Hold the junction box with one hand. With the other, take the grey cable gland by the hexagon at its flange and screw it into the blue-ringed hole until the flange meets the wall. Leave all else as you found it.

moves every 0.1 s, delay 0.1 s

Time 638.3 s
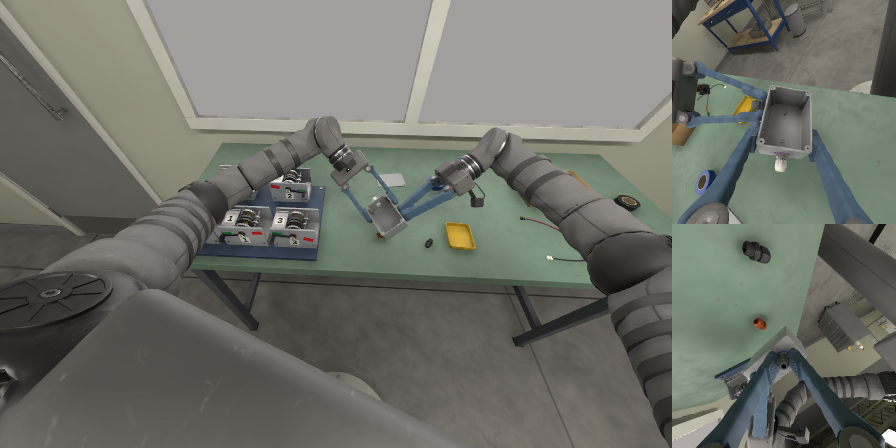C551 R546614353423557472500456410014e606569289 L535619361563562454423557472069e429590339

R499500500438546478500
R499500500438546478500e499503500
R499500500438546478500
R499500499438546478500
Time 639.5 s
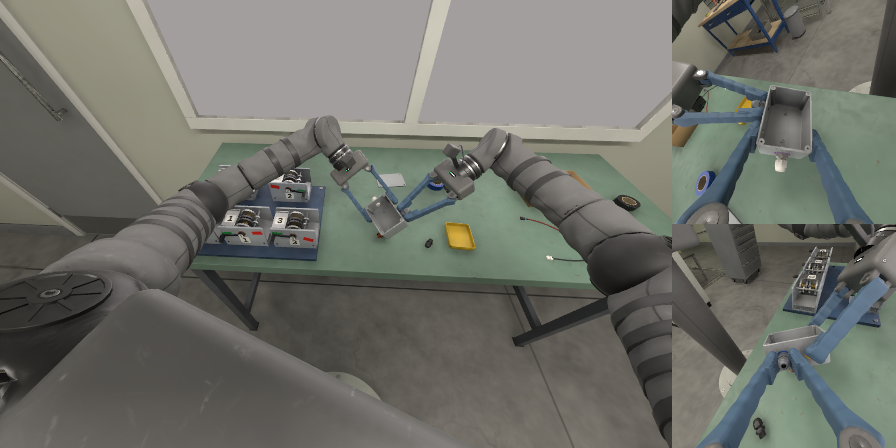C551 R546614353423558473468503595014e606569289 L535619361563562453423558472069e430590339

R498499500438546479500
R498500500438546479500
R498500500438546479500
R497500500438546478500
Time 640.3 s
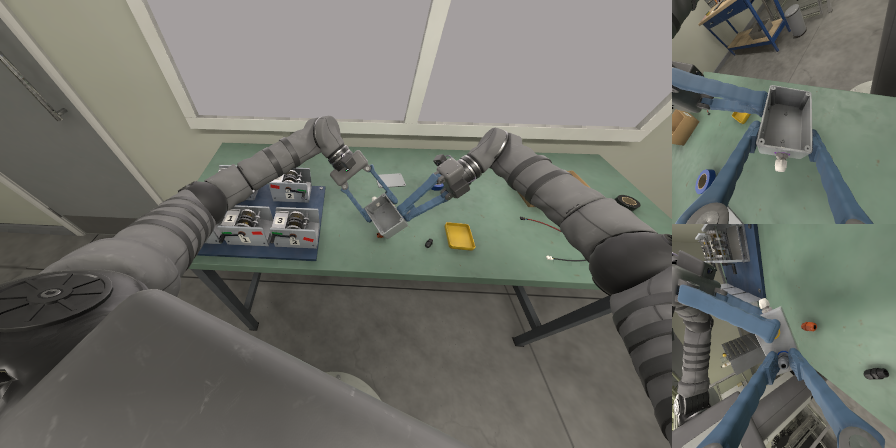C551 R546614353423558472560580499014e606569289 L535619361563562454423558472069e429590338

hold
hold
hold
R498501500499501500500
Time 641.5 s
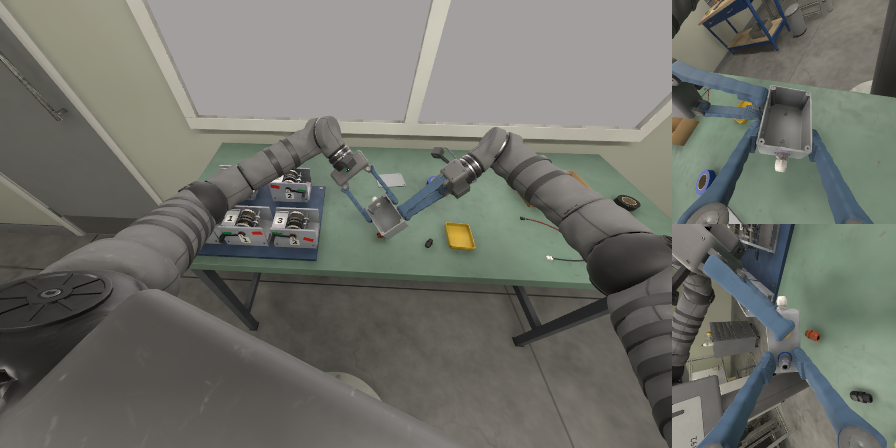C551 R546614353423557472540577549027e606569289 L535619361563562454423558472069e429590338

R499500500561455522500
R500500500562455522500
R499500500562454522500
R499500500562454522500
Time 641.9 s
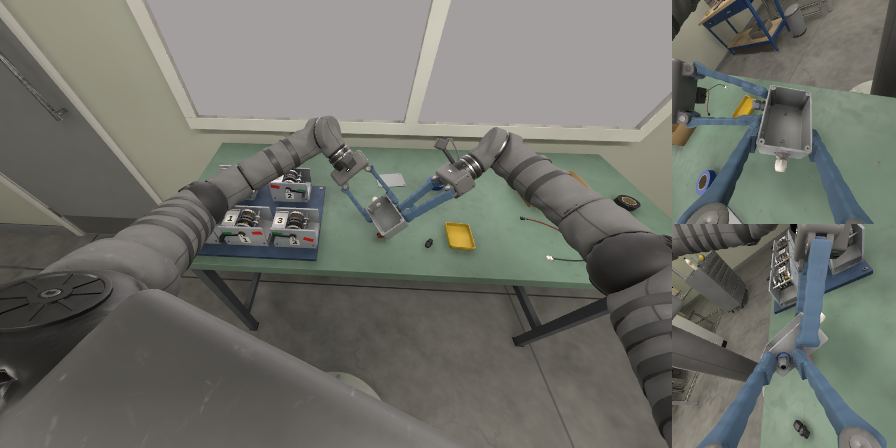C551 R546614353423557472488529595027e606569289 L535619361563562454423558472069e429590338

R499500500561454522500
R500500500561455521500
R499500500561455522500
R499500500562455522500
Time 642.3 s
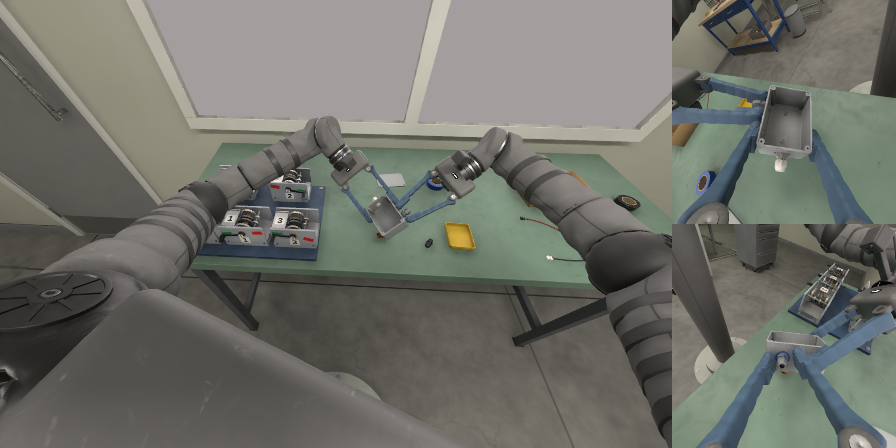C551 R546614354423557472444460573027e605569289 L535619361563562454423558472069e429590338

R499500500562454522500
R500500500562454522500
R500500500561454522500
R500500500561455522500
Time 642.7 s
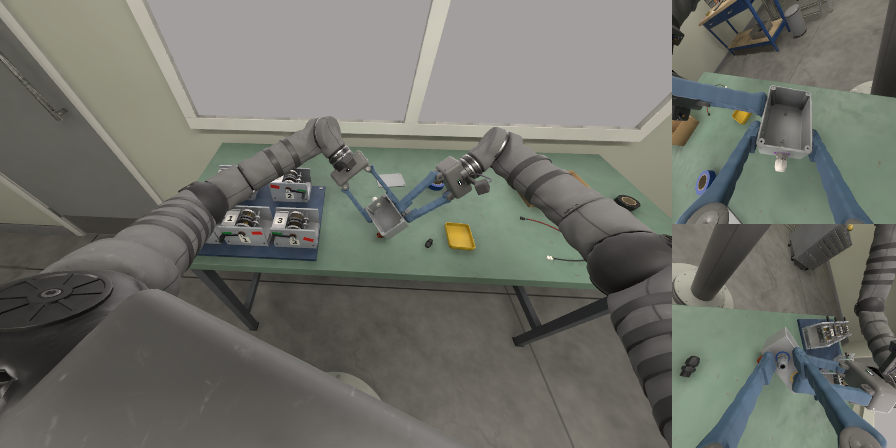C551 R546614353423557472441420498028e606569289 L535619361563562454423558472069e429590338

R500501500561455522500
R498501500561455522500
R497502499562454522500
R497502499562454522500
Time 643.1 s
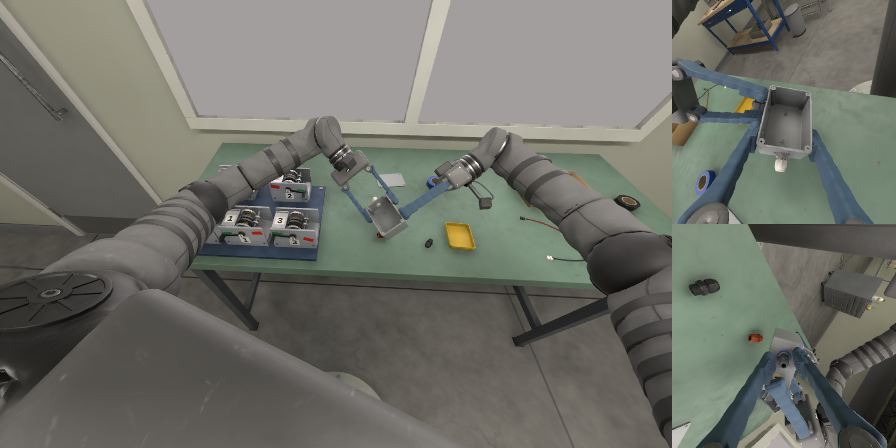C551 R546614354423557472479436426028e606569289 L535619361563562454423557472069e429590339

R497501499558456521481
R497501499542468515500
R498500500524482509500
hold
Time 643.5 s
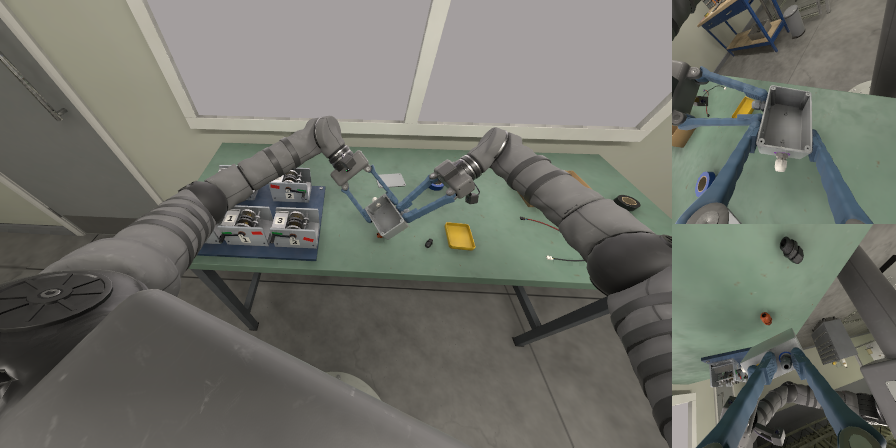C551 R546614353423558472528491404015e606569289 L535619361563562454423558472069e429590338

hold
hold
R498501500
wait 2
R498501500481514494500
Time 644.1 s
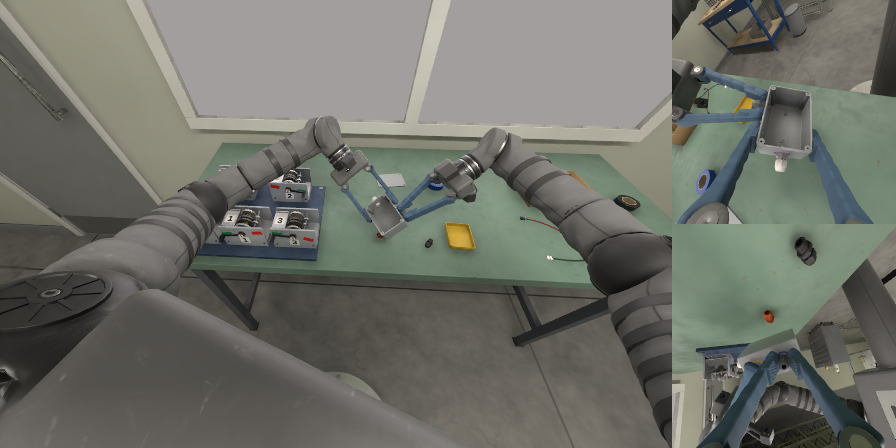C551 R546614353423557472530494405014e606569289 L535619361563562454423558472069e429590338

R498501500462528487500
R498501500446540481500
R499500500440544479500
R499500500438545478500
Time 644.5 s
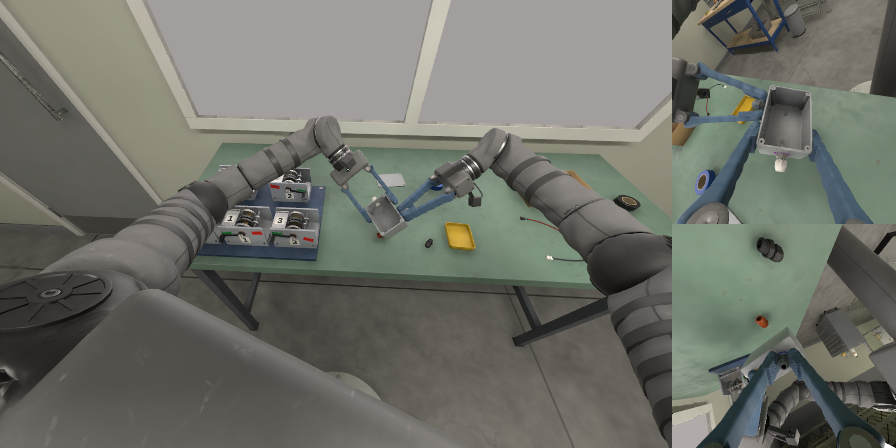C551 R546614353423557472507464407014e606569289 L535619361563562454423557472069e429590339

R498500500438546478500
R498500500438546478500e499503500
R498500500438546478500
R499501500438546478500
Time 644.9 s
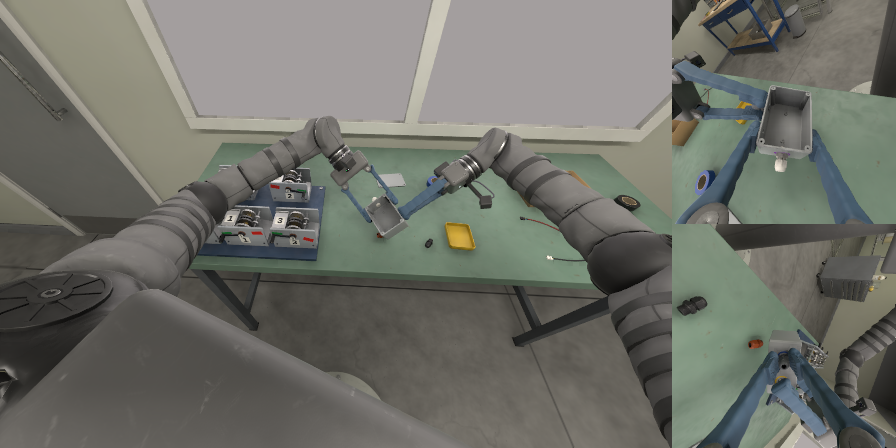C551 R545614353423557472456421457014e606569289 L535619361563562454423557472069e429590338

R498501500437546478500
R498501500437546478500
R498501499437546478500
R498501499437546478500
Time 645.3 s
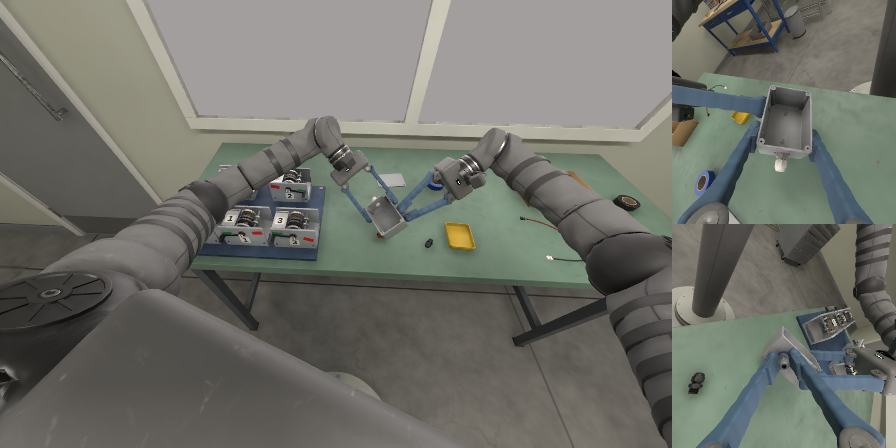C551 R546614353423557472436433538014e606569289 L535619361563562454423558472069e429590339

R498500499438546478500
R498500500438546478500
R498500500438546478500
R498500500438546478500
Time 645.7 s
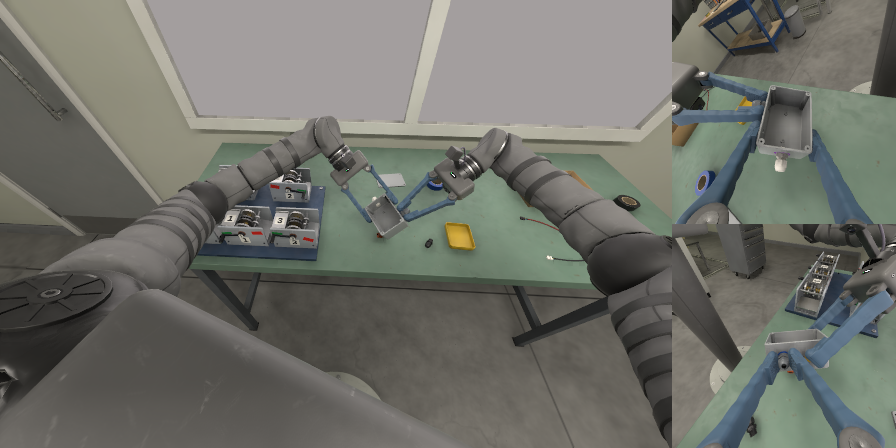C551 R546614353423558472462493592014e606569289 L535619361563562453423558472069e429590338

R498500500438546478500
R498500500437546478500
R498500501438547478500
R498500500438547478500
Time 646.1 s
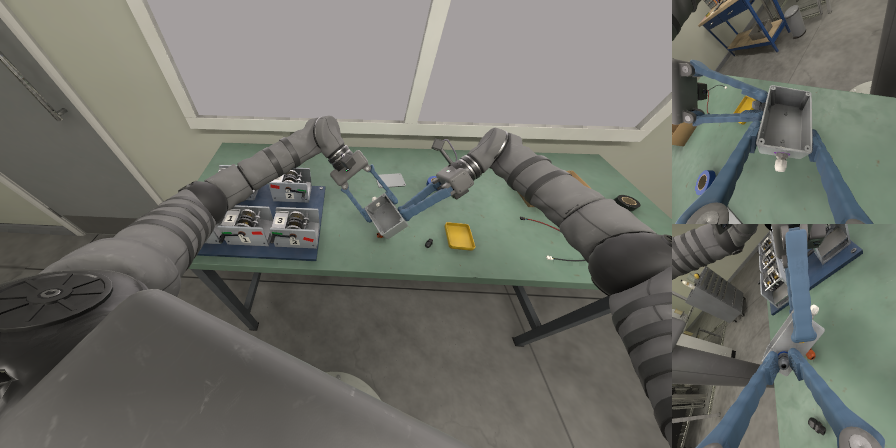C551 R546614353423558472514558580014e606569289 L535619361563562454423558472069e429590339

R498500500438546478500e499504500
R498501500438546478500
R498501501441544479513
R498501501456533485500
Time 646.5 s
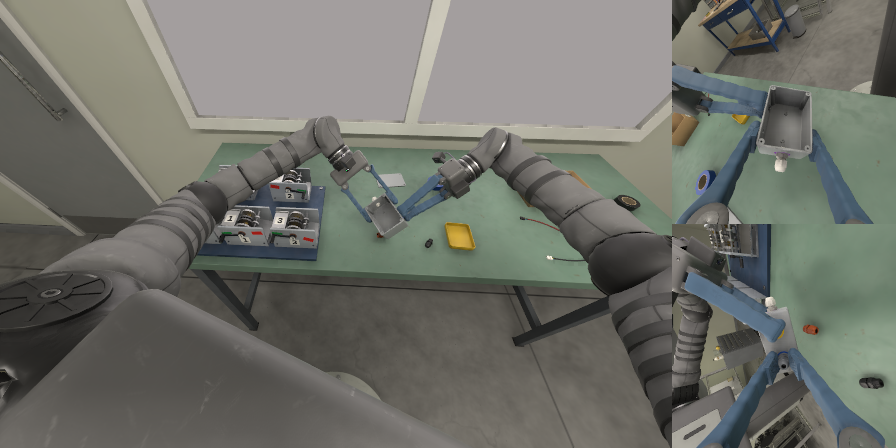C550 R548615351423558472557581511014e608570287 L537620359563562454423558472069e432591337

hold
hold
hold
hold
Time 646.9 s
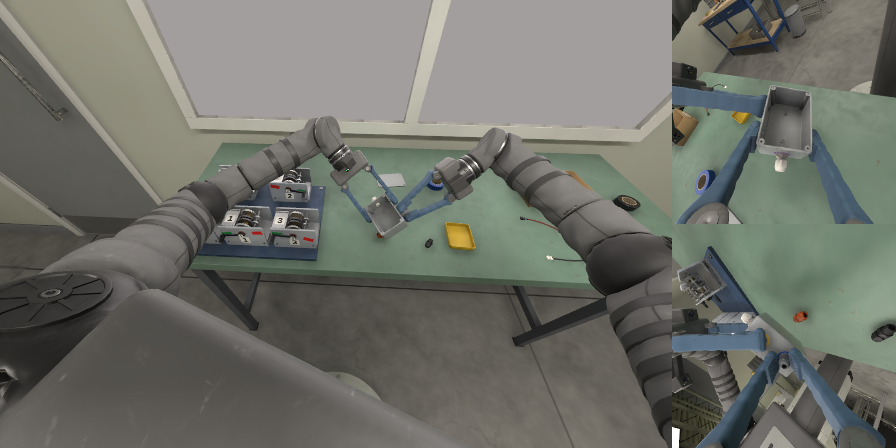C551 R545614353423557472564569465024e606570289 L535620361563563454423557472069e429590338

R499501500503498501500
R500500500518486506500
R501500500537473513500
R501500500551462518500
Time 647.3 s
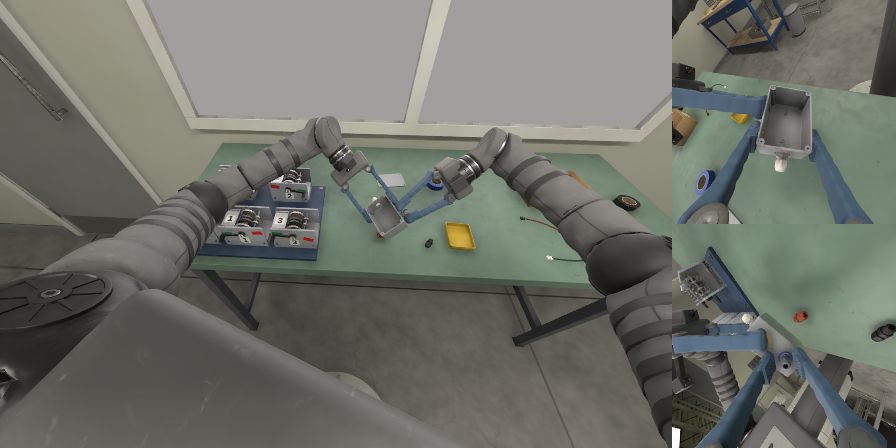C551 R546614353423557472564571469027e606569289 L535619361563563454423557472069e429590339

R500500500559456521500
R500500501561455522500
R499500500561454522500
R500500500561455522500
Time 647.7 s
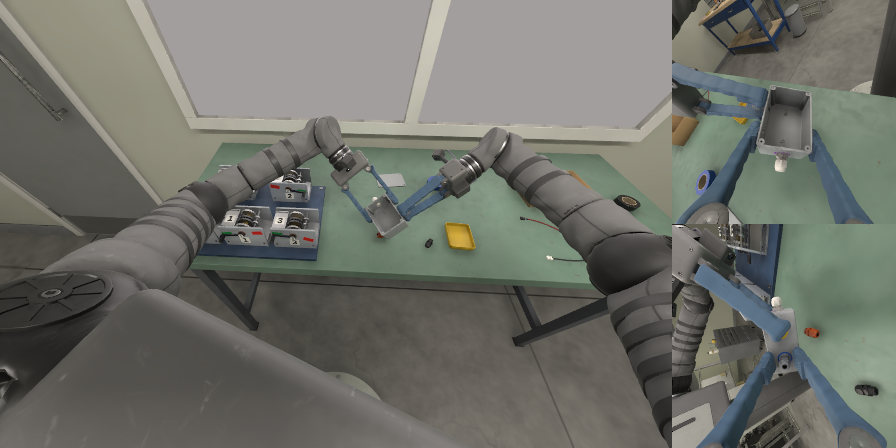C551 R546614353423557472545580540028e606569289 L535619361563562454423558472069e429590339

R499500500562454522500
R499500500562455522500
R499500500562454522500
R499500500561455522500
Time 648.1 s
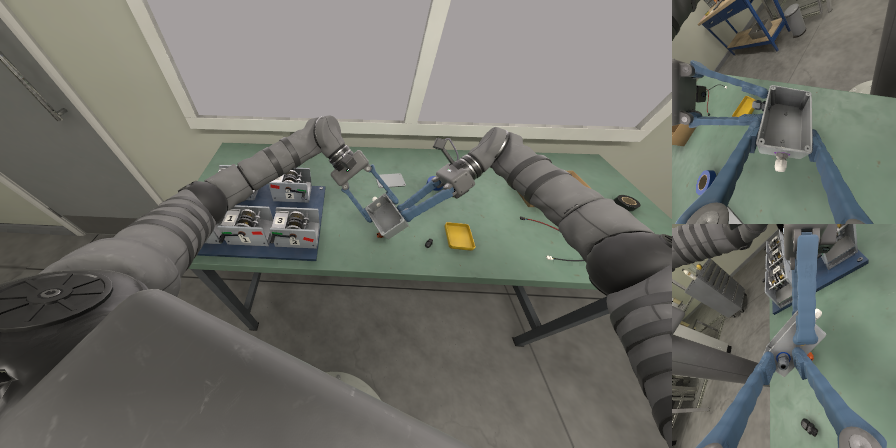C551 R546614353423557472494537593027e606569289 L535619361563562454423558472069e429590339

R500500500561454522500
R499500500561454522500
R499500500561454522500
R500500500561455522500
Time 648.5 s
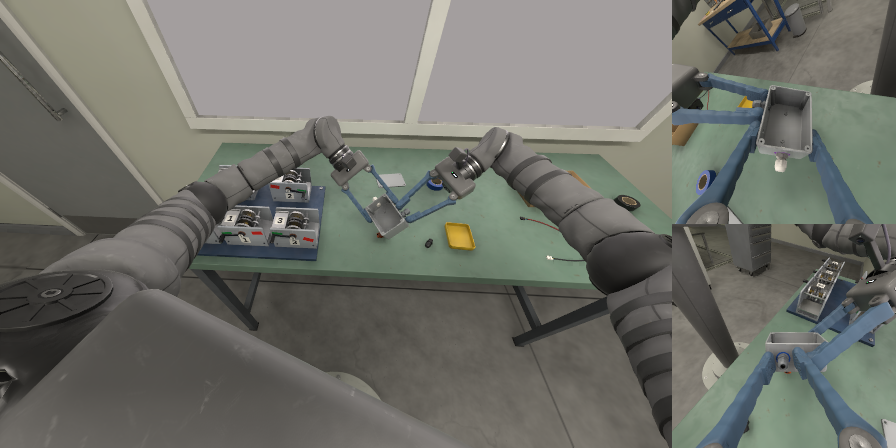C551 R546614353423557472447468579027e605569289 L535619361564562454423558472069e429590338

R499499500561455522500
R500500500562455522500
R500500500562454522500
R500500500562454522500
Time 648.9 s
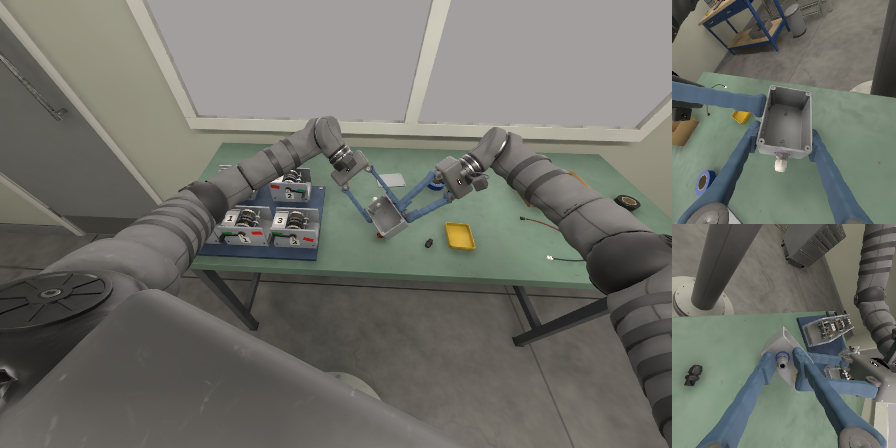C551 R546614353423557472438422509028e606569289 L535619361563562454423558472069e429590338

R499500500561454522500
R498501500561455522500
R496502499561455522500
R496502499561454522500
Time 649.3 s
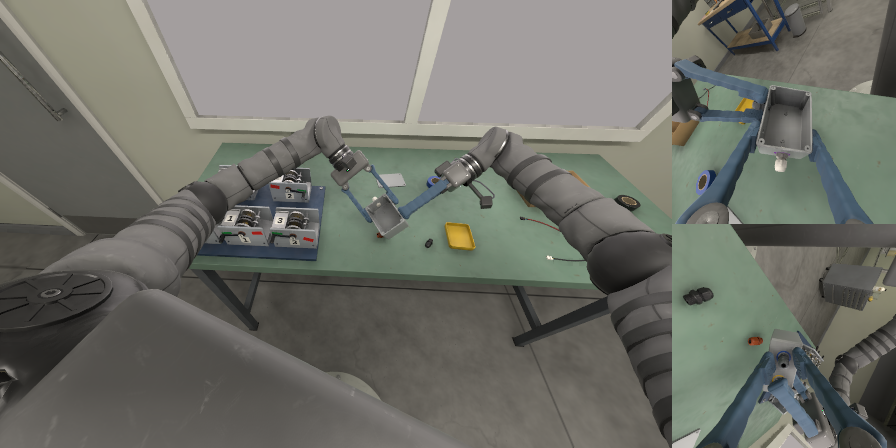C551 R546614353423558472473431432028e606569289 L535619361563562454423558472069e429590338

R496502499558456521481
R497501499543468516500
R496500499524481510500
hold
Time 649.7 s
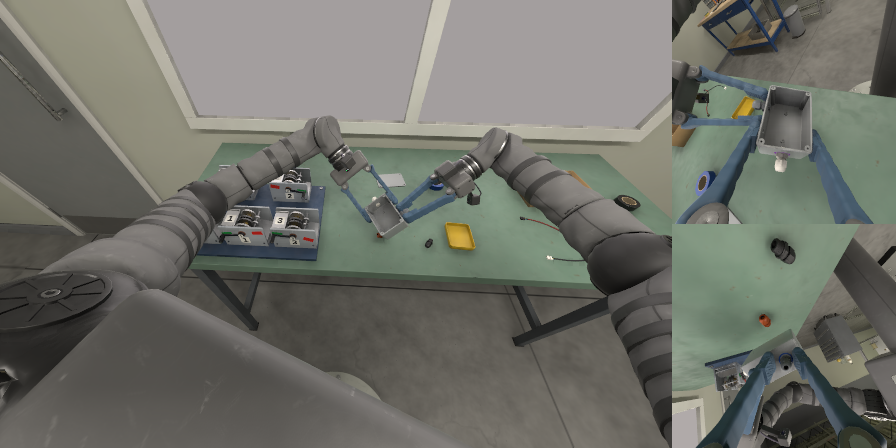C551 R546615354423558473523485404027e606569289 L535619361563562454423558472069e429590338

hold
hold
R497501500500500500500
hold
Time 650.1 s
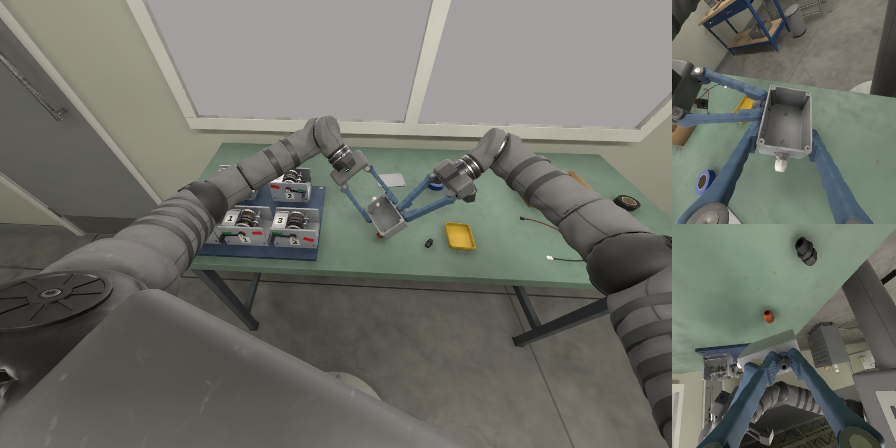C551 R546614353423557472530495405014e606569289 L535619361563562454423558472069e429590338

hold
hold
R498501499481514494500
R498500499462528487500
R498501499446540481500
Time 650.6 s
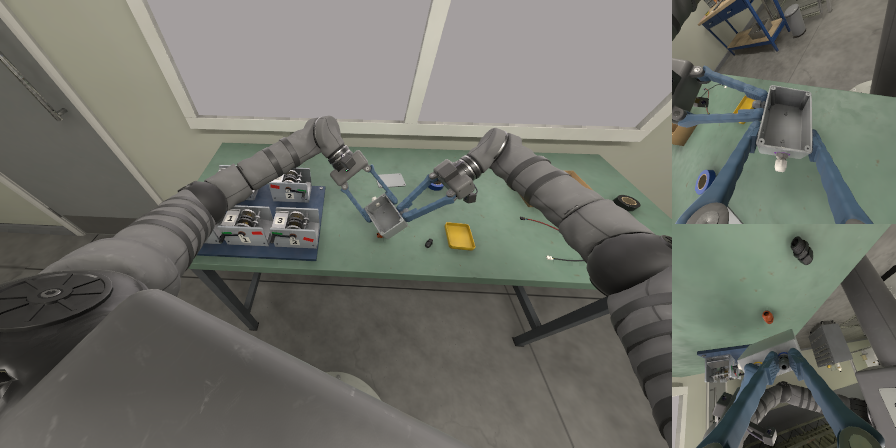C551 R546614353423557472524487404014e606569289 L535619361563562454423558472069e429590338

R498501500440544479500
R497501500438546478500
R497501500438546478500
R497500500437546478500e498503500
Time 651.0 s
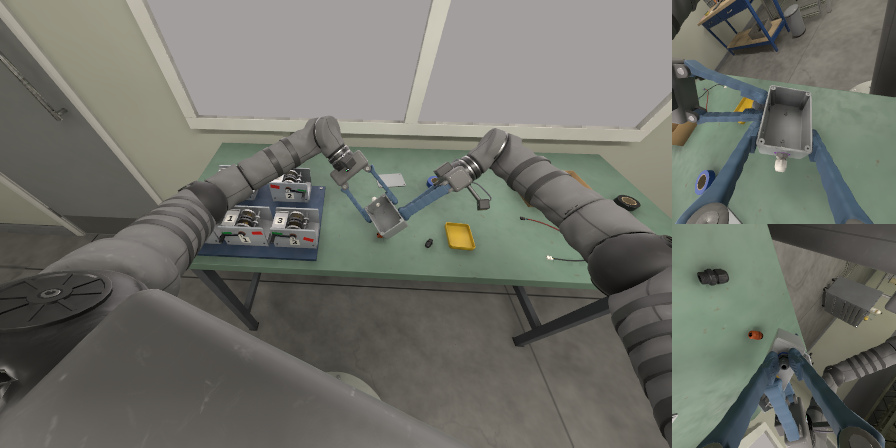C551 R546615353423557472468427439014e606569289 L535619361563562454423557472069e429590338

R497500500438546478500
R498501500437547478500
R498501500437547478500
R498501500437547478500
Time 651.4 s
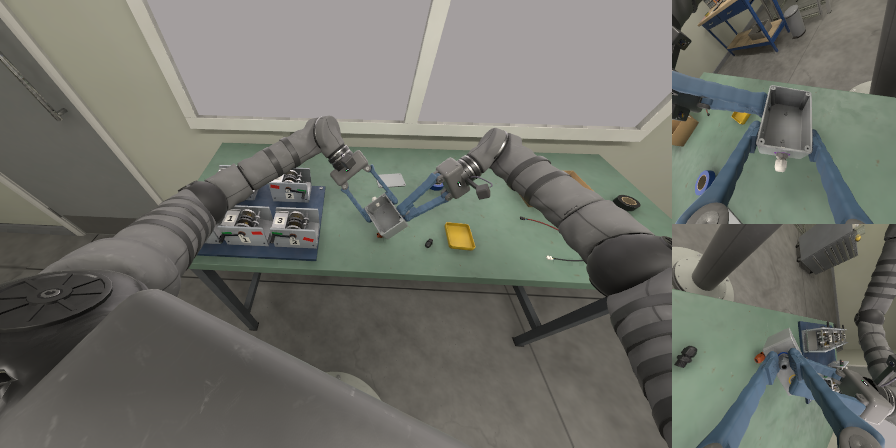C551 R545614353423557472439421507014e606570289 L535619361563562454423557472069e429590339

R498501500437546478500
R498501500437546478500
R498501500437546478500
R498501500437547478500
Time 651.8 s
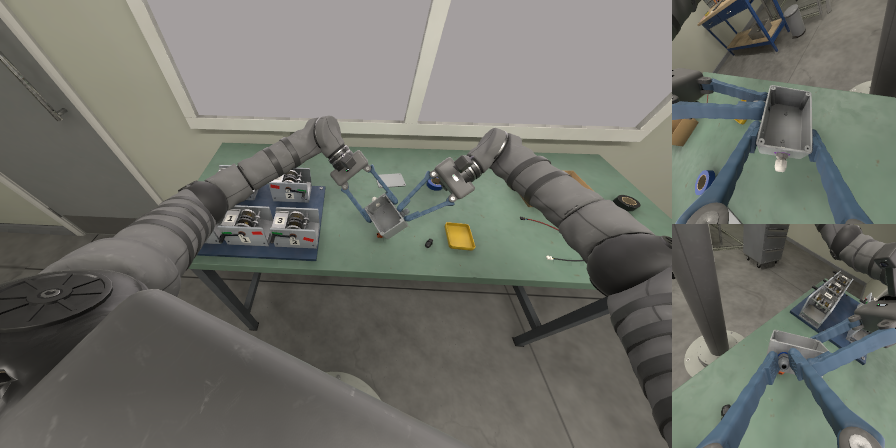C551 R546614353423557472447467578014e606570289 L535619361563562454423557472069e429590339

R498501500437547478500
R498501500437547478500
R498501500437546478500
R497501499437546478500
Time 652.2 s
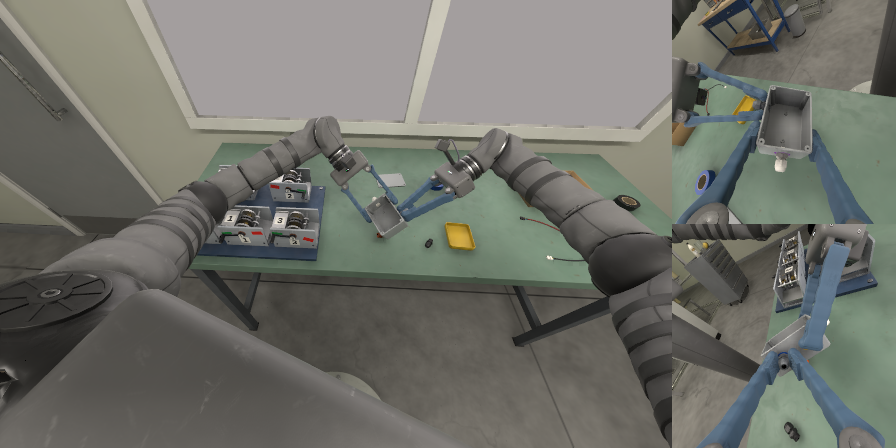C551 R546614353423557472494536593014e606569288 L535619361563562454423557472069e429590339

R498501500437546478500
R498501500437546478500e498503500
R498501500437546478500
R498501500437546478500
